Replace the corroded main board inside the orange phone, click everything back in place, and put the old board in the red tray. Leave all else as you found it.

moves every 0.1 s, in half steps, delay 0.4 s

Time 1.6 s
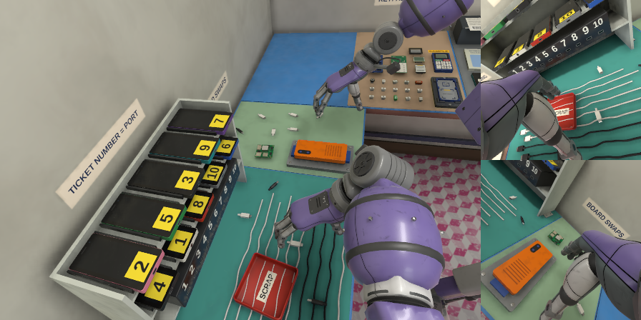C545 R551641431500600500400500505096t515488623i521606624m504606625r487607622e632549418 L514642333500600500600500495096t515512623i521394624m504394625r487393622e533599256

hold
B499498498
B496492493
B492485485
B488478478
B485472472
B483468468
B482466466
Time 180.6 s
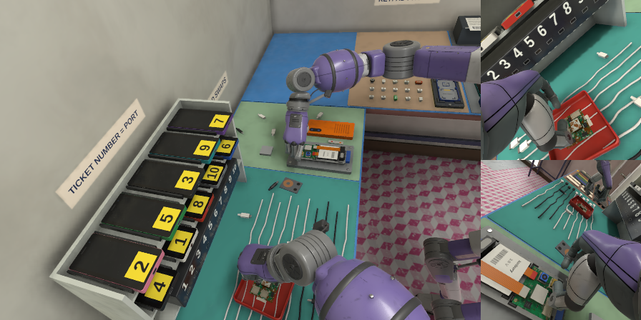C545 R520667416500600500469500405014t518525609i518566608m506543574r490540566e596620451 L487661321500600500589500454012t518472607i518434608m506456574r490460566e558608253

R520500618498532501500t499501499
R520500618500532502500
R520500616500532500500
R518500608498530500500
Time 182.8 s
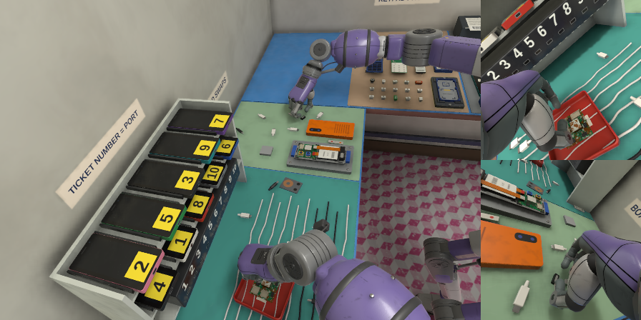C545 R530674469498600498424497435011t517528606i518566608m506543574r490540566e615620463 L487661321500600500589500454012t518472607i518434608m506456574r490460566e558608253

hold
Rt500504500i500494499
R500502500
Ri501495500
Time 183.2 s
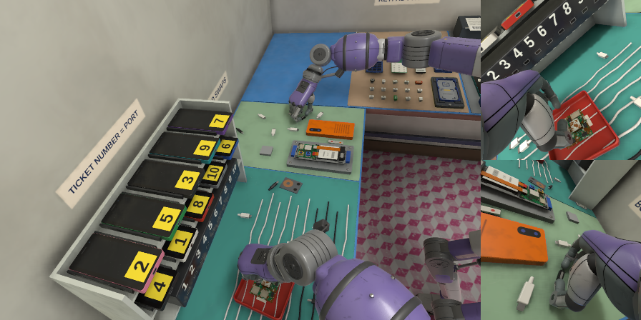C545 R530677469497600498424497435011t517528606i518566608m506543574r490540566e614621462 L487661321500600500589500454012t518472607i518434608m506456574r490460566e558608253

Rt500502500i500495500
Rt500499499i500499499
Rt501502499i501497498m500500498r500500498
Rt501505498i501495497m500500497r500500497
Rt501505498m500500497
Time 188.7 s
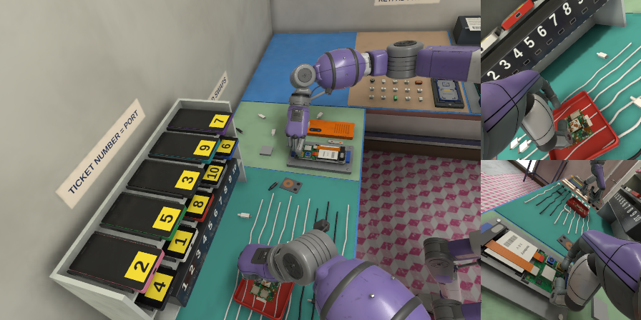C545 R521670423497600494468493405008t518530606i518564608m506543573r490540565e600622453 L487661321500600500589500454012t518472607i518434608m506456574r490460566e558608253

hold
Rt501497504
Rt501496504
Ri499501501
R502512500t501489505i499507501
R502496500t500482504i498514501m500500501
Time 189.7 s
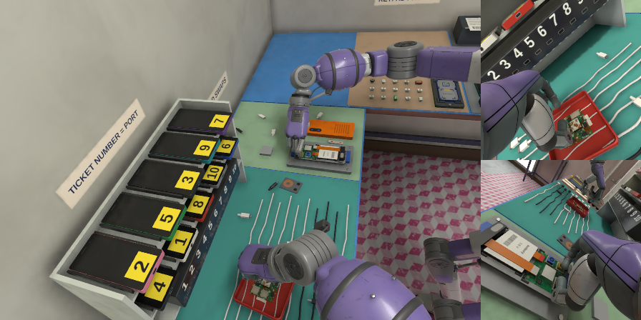C545 R521670422497600494468493405006t517532605i518563607m506543573r490540566e599622453 L487661321500600500589500454012t518472607i518434608m506456574r490460566e558608253

R463494408504522499500t500506498e469492478
R460500397504524499500t500504499e460492469
R462504406504522499500
R471510429504518499500
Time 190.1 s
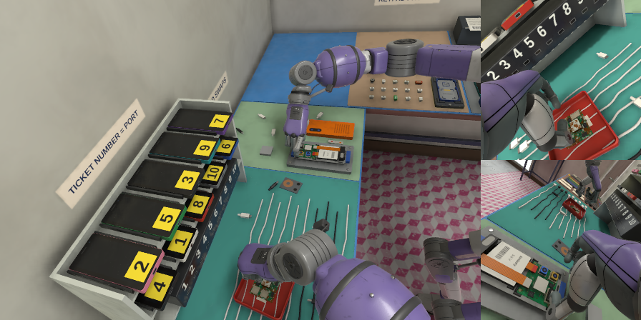C545 R520665418498600494465494407036t516510608i516579608m506543574r490540566e598620453 L487661321500600500589500454012t518472607i518434608m506456574r490460566e558608253

R482520456502512499500
R493530480
R500530494
hold
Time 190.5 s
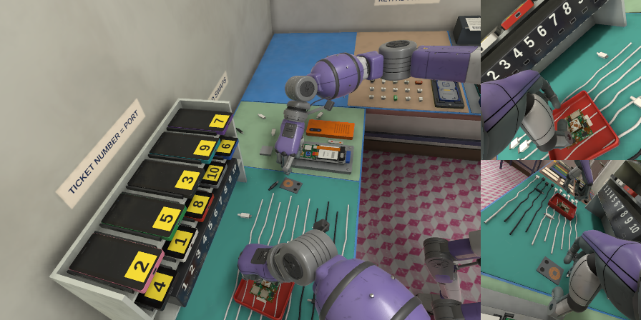C545 R512665399499600498451498413029t516517607i516577608m506543574r490540566e591618447 L487661321500600500589500454012t518472607i518434608m506456574r490460566e558608253

R500504500
hold
hold
R500512500
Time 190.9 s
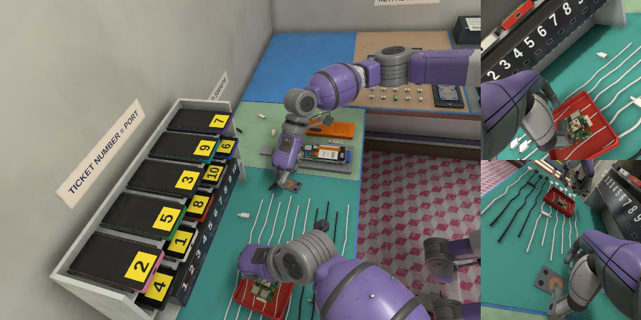C545 R510670393500600499446499416029t516517607i516577608m506543574r490540566e588620444 L487661321500600500589500454012t518472607i518434608m506456574r490460566e558608253

R500524500500498500500
R500532500
R498528500
R498524500
R500518500
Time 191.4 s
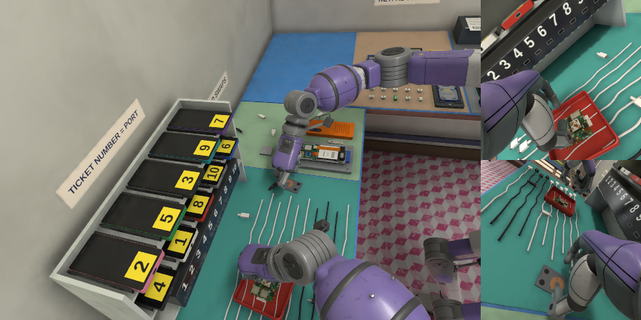C545 R510671393499600499446499416029t516517607i516577608m506543574r490540566e588621444 L487661321500600500589500454012t518472607i518434608m506456574r490460566e558608253

hold
hold
R500502500t500504500i500497500
Rt501506500i501495500
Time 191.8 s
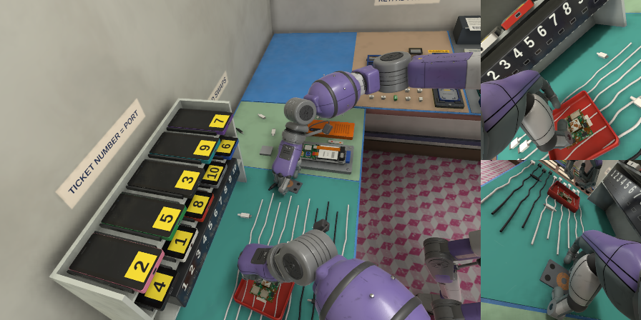C545 R510677393500600499447499415029t516517607i516577608m506543574r490540566e588624442 L487661321500600500589500454012t518472607i518434608m506456574r490460566e558608253

R500504500i501495500
Ri501495500
Rt500499499i500498499
Rt500502499i501496499m500500498r500500498
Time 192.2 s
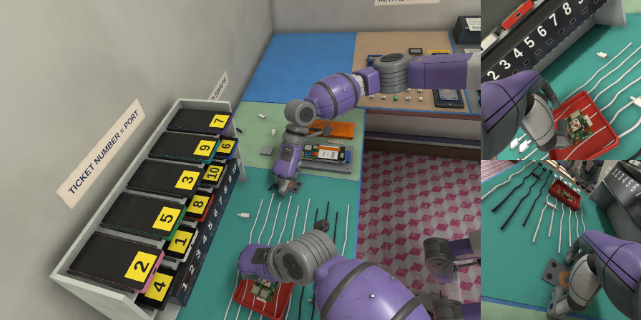C545 R510678393499600499447499415026t516519607i516576608m506543574r490540566e588625442 L487661321500600500589500454012t518472607i518434608m506456574r490460566e558608253

Rm500500497r500500497
Rt500504499i501496499m500500497
Rt500505499i500494499m500500497r500501497
Rt500506499m500500497
Ri500493498m500500497r500501497
hold
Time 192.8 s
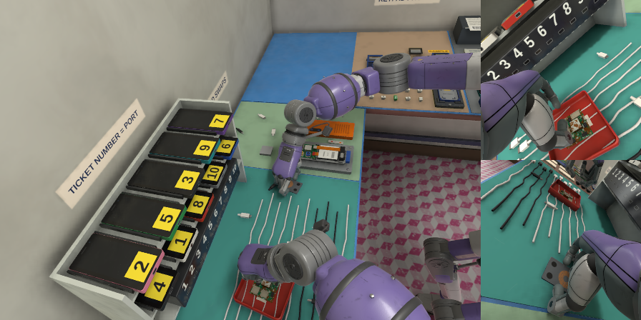C545 R510678393499600499447499415023t517520606i517573607m506543573r490540564e588625442 L487661321500600500589500454012t518472607i518434608m506456574r490460566e558608253

Rt501508498i502491498m500500497r500501498
R500502502
R500494502t501509498i502490497m500500497r500501498
R500482500
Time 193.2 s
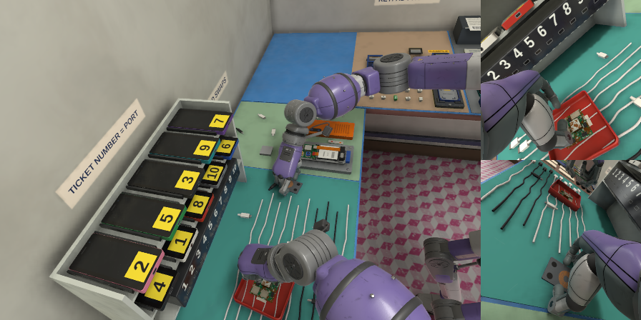C545 R510678393499600499447499415023t516520607i516573608m506544568r490541560e588625442 L487661321500600500589500454012t518472607i518434608m506456574r490460566e558608253

R500458500t501510497i501490496m500501498r500501498
R501442502e501466513
R504442509500510500500
R510454519500524500500
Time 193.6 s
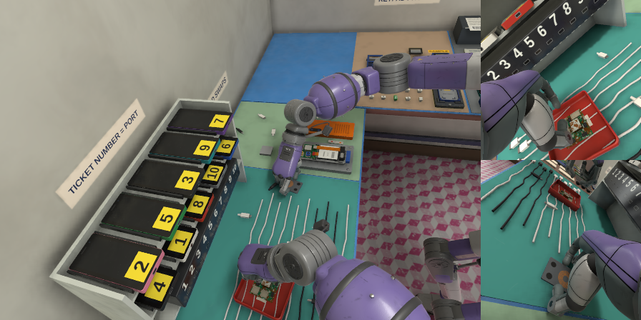C545 R510677393500600499447499415023t517520607i517573608m506544565r490542558e588624442 L487661321500600500589500454012t518472607i518434608m506456574r490460566e558608253

R516474533500544500500
R524490545500560500500
R528498552498568500500
R529500557498576500500
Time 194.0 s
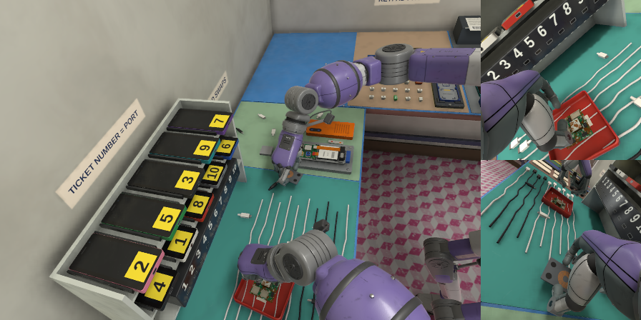C545 R510667394499600499443499418023t517520607i517573608m506545564r490543557e589619445 L487661321500600500589500454012t518472607i518434608m506456574r490460566e558608253

R527500556500576500500
R529502557500576500500
R529500557500576500500
R528500554500572500500e523496514
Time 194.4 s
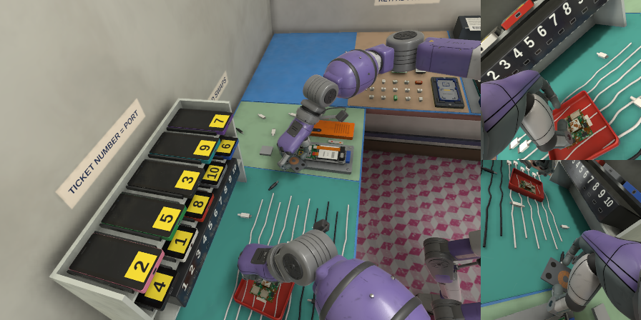C545 R515664404499600500414499449023t517520607i517573608m506545564r490543557e598616454 L487661321500600500589500454012t518472607i518434608m506456574r490460566e558608253

R522502545500560500500
R516504535500548500500
R508512518500528500500
R504520509500512498500
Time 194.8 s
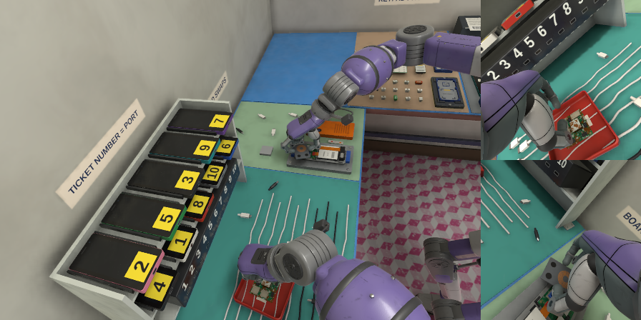C545 R521664416498600500400498501023t517520607i517572608m506545564r490543557e607615460 L487661321500600500589500454012t518472607i518434608m506456574r490460566e558608253

R501518502500504498500
R500506500
hold
hold
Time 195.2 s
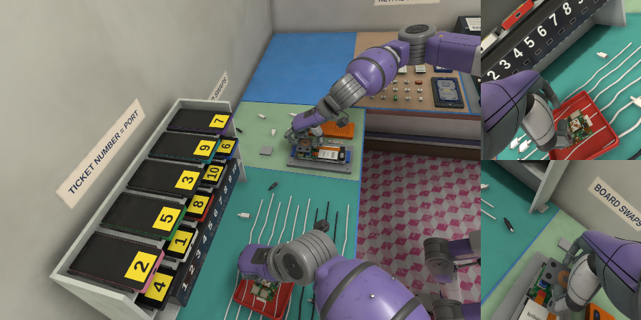C545 R524666422498600500405498530023t517520607i517572608m506545564r490543557e609616461 L487661321500600500589500454012t518472607i518434608m506456574r490460566e558608253

hold
R500504502
R500508502500498500500
R501510502
R502510500
R500510500
